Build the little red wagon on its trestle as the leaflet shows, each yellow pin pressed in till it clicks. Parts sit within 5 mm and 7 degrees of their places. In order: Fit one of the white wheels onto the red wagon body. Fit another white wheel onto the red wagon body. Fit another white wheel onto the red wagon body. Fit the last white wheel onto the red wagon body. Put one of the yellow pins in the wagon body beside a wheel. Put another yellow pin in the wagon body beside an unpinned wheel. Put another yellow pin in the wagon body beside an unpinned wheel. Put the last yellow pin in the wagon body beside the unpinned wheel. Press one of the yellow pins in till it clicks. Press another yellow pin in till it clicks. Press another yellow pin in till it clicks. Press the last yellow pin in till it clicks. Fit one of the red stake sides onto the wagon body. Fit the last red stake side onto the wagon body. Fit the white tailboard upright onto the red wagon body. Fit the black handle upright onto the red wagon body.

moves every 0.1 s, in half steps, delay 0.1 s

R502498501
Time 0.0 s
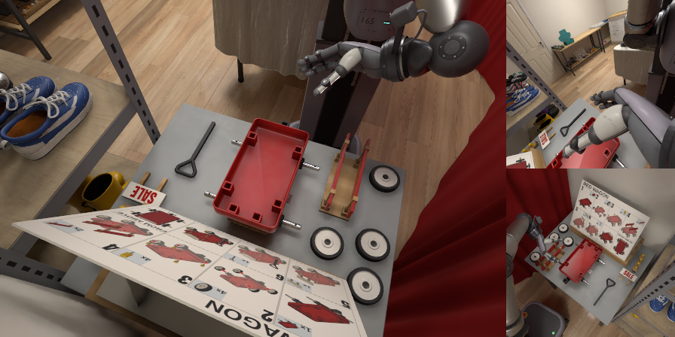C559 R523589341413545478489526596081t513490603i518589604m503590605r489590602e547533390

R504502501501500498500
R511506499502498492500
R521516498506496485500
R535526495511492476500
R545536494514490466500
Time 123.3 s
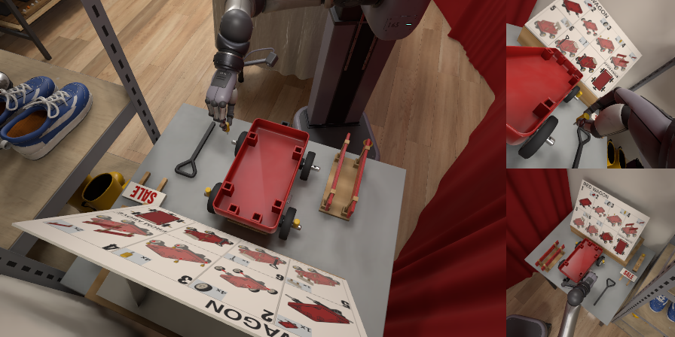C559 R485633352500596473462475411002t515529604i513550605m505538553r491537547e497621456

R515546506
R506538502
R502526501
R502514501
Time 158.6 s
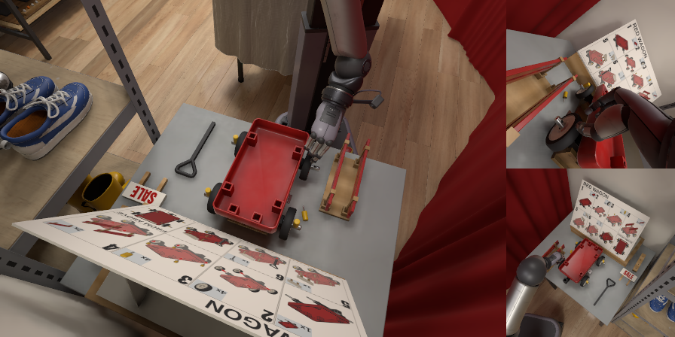C559 R533640335476596485465477409009t513524604i513555605m505536563r491534555e521538386

R506452500
R506460500
R504476499
R504488501
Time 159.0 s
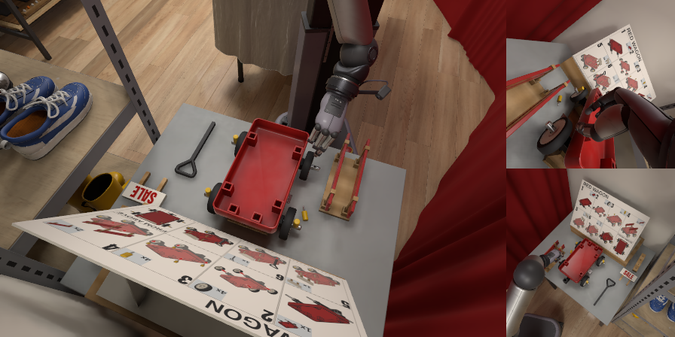C559 R534632335476596485466477409010t513523604i513555605m505536563r491534555e520533390

hold
hold
hold
B504500500
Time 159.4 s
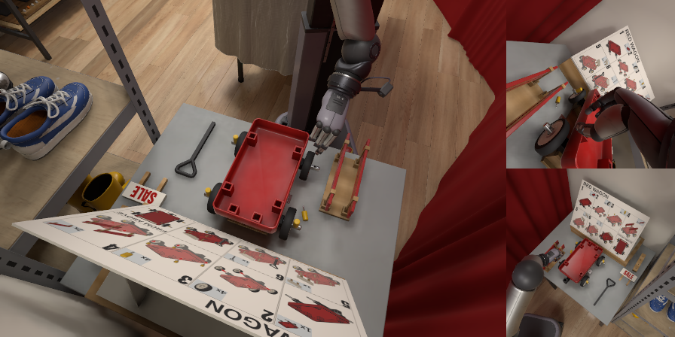C559 R534631335476596485465477409010t513523604i513555605m505536563r491534555e520532391

B515501500
B529503500
B543504500
B553505500
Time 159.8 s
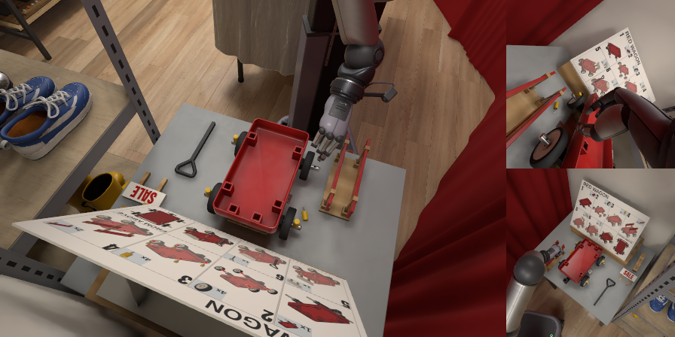C559 R535630328476596484465476409010t513523604i513555605m505536563r491534555e521532385

B558505500
B556505501
B550504501
B539503500
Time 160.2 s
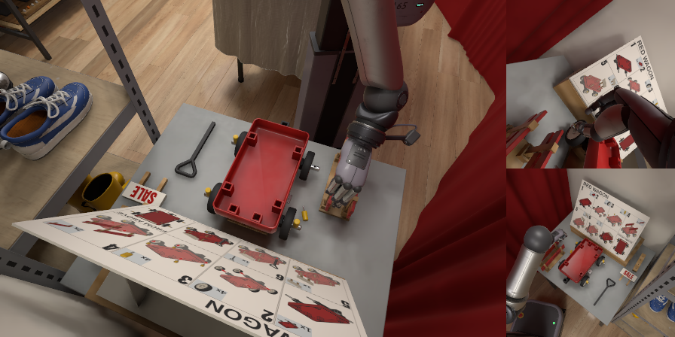C559 R539631302476596485466477409010t513523604i513555605m505536563r491534555e525532361

B526502500
hold
hold
hold
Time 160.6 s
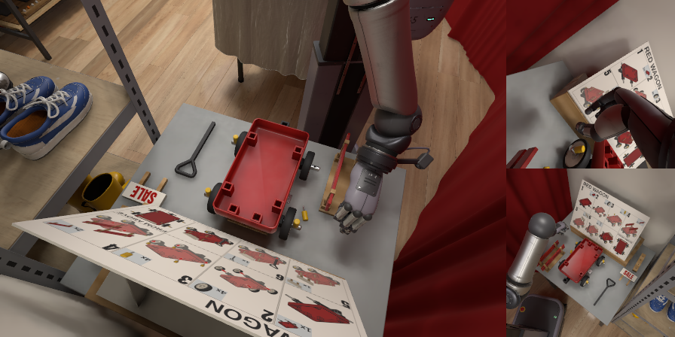C559 R541631293476596485466477409010t513523604i513555605m505536563r491534555e527532349

R501498504500504500500 B501500500
R501504498501512498500
R498506499499522496500
R494504507497532495500
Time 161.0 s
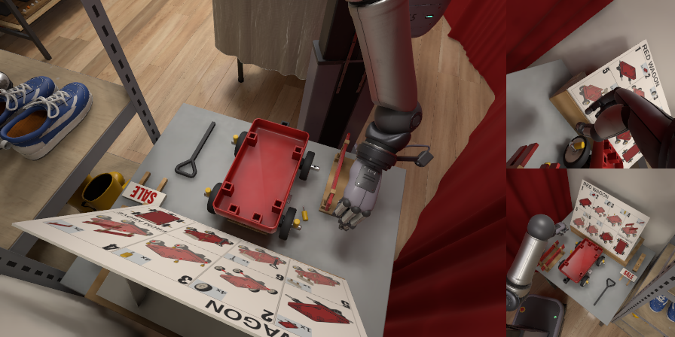C559 R540631294476596486462477410010t513523604i513555605m505536563r491534555e527532349

R492502514498540493500
R490504514498544493500
R490508512498546493500
R489508511498546493500
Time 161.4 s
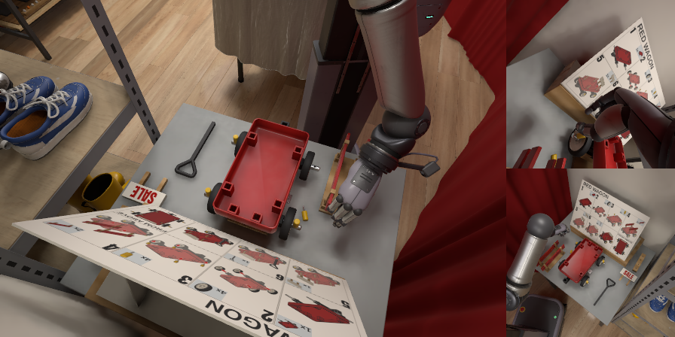C559 R539632296477597490442478422010t513523604i513555605m505536563r491534555e528534347

R488506513498546491500
R490506514498546491500
R490506514498548491500
R490506514500548494500
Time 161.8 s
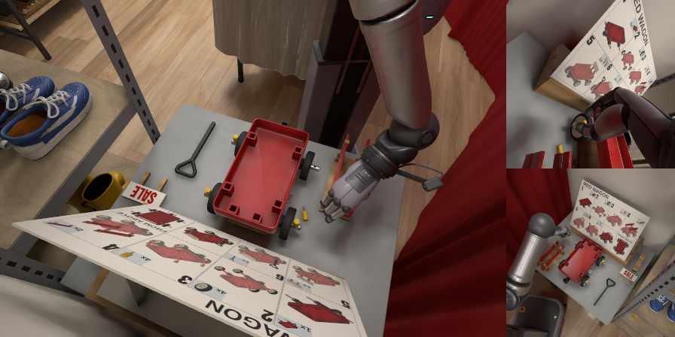C559 R537634298480598494422481440010t513523604i513555605m505536563r491534555e529536346

R489506511498548493500
R489506511498546493500
R488506513498546491500
R490506514498546491500
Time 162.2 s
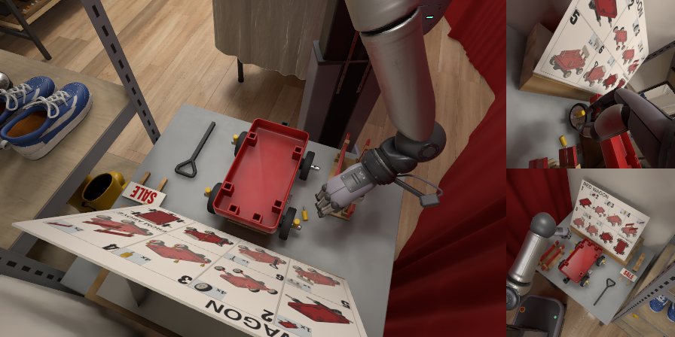C559 R535635300483599499408484464010t513523604i513555605m505536563r491534555e529539344

R490506514498546491500
R490506514498546493500
R488506513498546493500
R488506513498546493500
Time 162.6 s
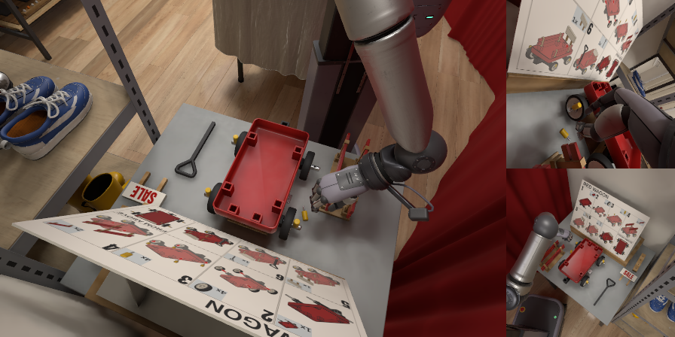C559 R533636302488599501401488491010t513523604i513555605m505536563r491534555e527541343

R488506513498546491500
R490506514498546491500
R490508512498544493500
R490514512500540494500
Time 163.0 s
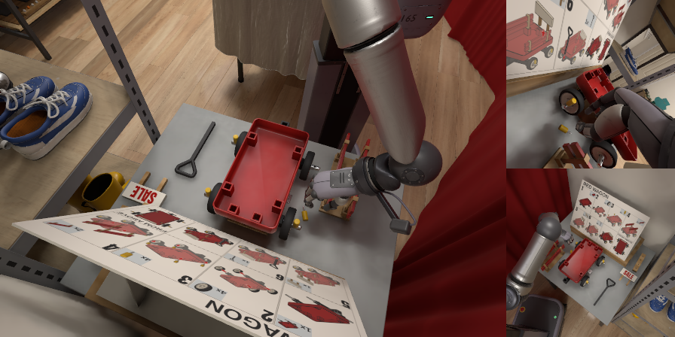C559 R531638304494600503402494518010t513523604i513555605m505536563r491534555e525544343

R493524509499530496500
R496532507499520498500
R499532504
R501526502
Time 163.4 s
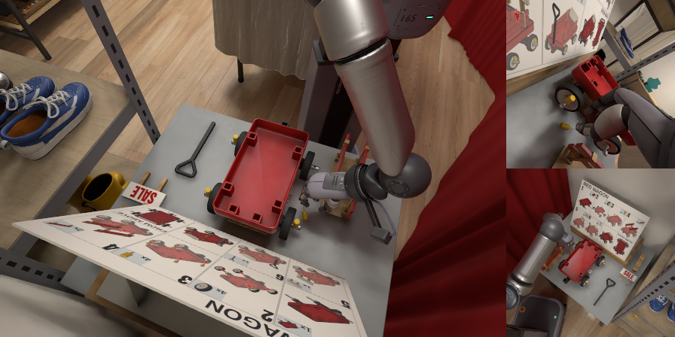C559 R529642305497600503406496534010t513523604i513555605m505536563r491534555e523548342

hold
R501504502500500500500
R501500502
hold
hold
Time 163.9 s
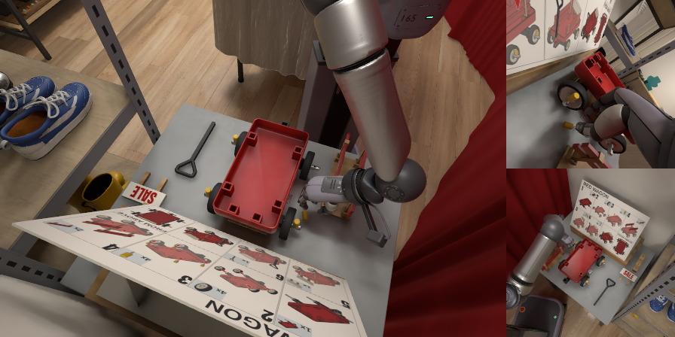C559 R529645305497600503406496535010t513523604i513555605m505536563r491534555e524550340

R503502505
R502506507
R501514513
R498520514502502501500
R498528514
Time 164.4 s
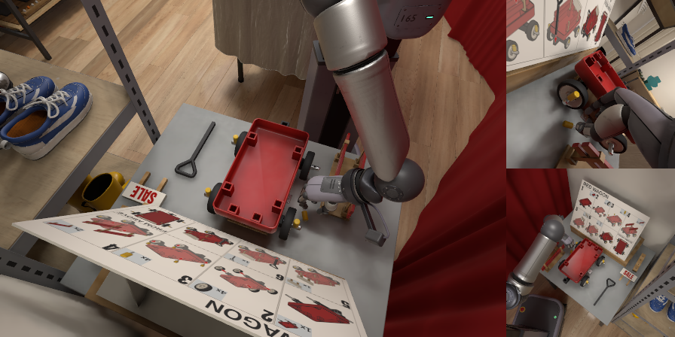C559 R529646306497600503406496535010t513523604i513555605m505536563r491534555e524550340

R499534512
R500536508
R500538508
R500538506
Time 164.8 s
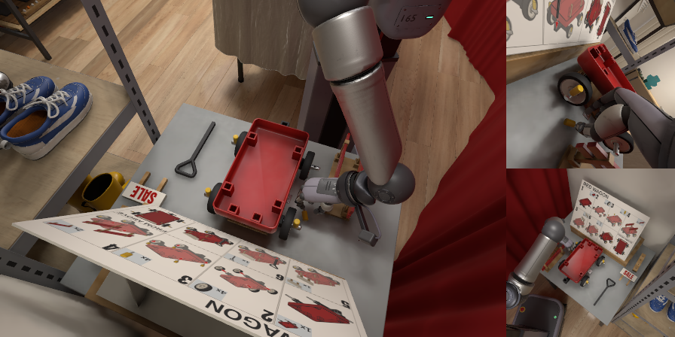C559 R529652308497600504407496536010t513523604i513555605m505536563r491534555e524554339

R500538506
R501534504
R501530504
R501524504
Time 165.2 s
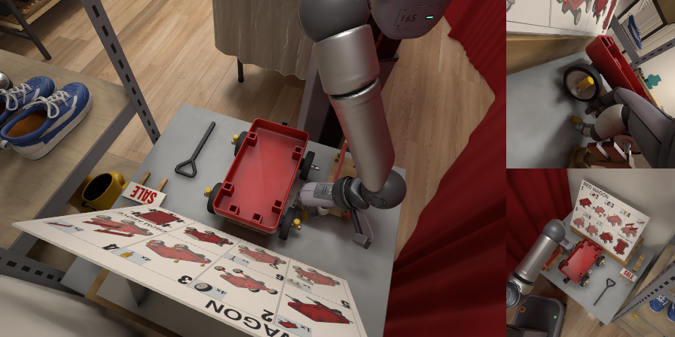C559 R528658308497600504407496536010t513523604i513555605m505536563r491534555e525558338

R499520502
R499514502
R501510502
hold
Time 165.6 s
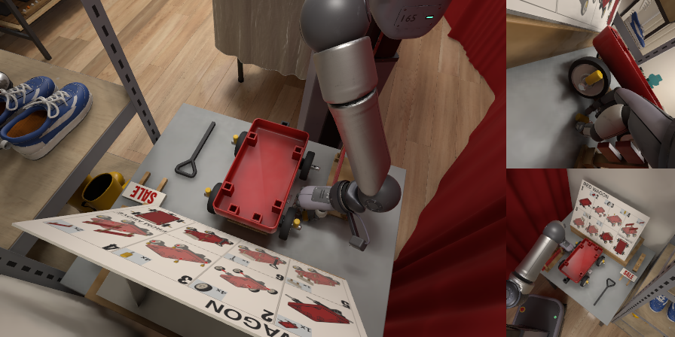C559 R528662309497600504407496536010t513523604i513555605m505536563r491534555e526561337

hold
hold
hold
Rt499499501
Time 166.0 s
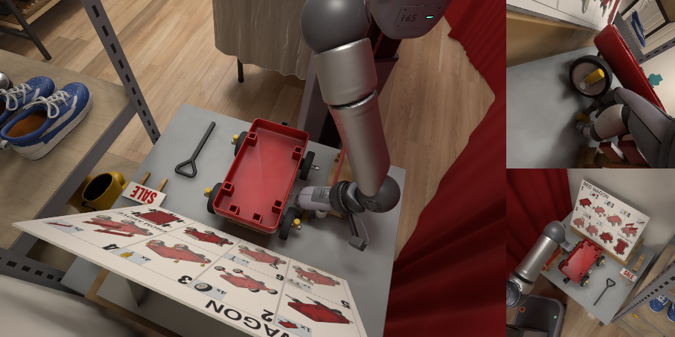C559 R528663309497600504407496536009t513524604i513555605m505536563r491534555e526561337

hold
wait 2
R500502500t499498500
Rt499504500i500496500
Rt500505500
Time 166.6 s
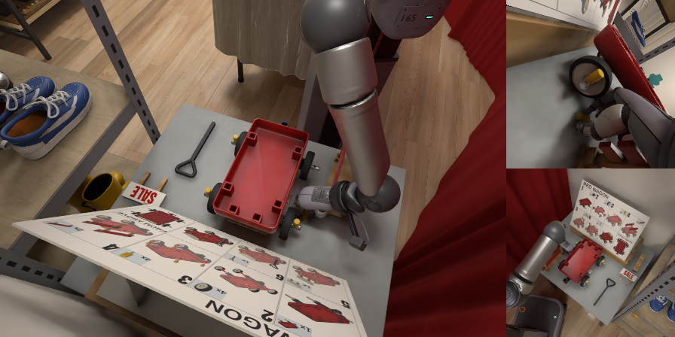C559 R528662309497600504407496536009t513524605i513555605m505536563r491534555e526561337

R500500500i500495500
Rt500507499i500495500
Rt500505499i500497500
Rt501505498i501496498m500500499
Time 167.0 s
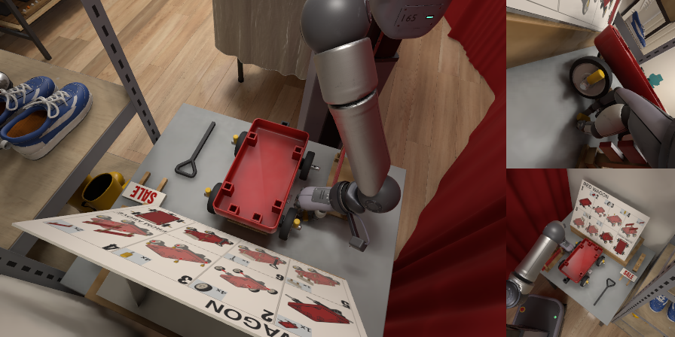C559 R528662308497600504407496536004t512527605i513551606m505536563r491534555e526561337

Rt501509497i501492497m500500497r500500498
Rt501509497
R502500501m500500497r500500498
Rm500500497r500500498
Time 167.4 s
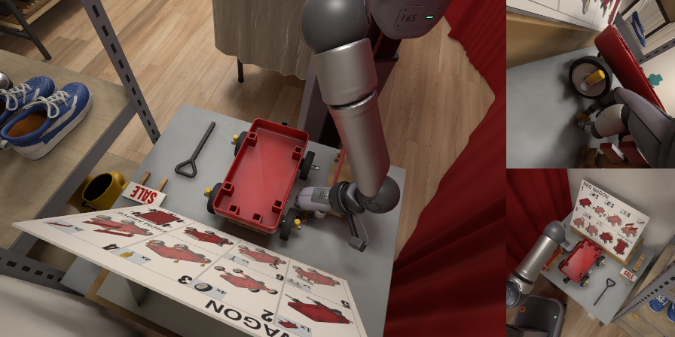C559 R528663309497600504407496536002t513528604i513550605m505536560r491534554e526561337

Ri501492497r500500498
Rm500500497r500500498
hold
Rm500500497r500500498
